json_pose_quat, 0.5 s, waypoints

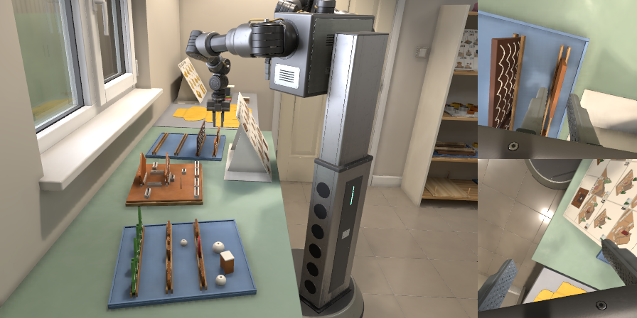R 372 -105 345, 0 0 -100, 0 100 0, 110. L 557 94 96, 0 0 -100, -65 -76 0, 26. Base. Camera -851 1136 636, 71 -59 -38, -63 -77 3
{"right": {"position": [0.372, -0.105, 0.345], "rotation": [0.000, 0.000, -1.000, 0.000], "gripper": 0.110}, "left": {"position": [0.557, 0.094, 0.096], "rotation": [0.000, -0.937, 0.348, -0.001], "gripper": 0.026}, "base": [0.000, 0.000, 0.000]}

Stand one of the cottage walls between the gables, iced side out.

{"left": {"position": [0.556, 0.095, 0.061]}}
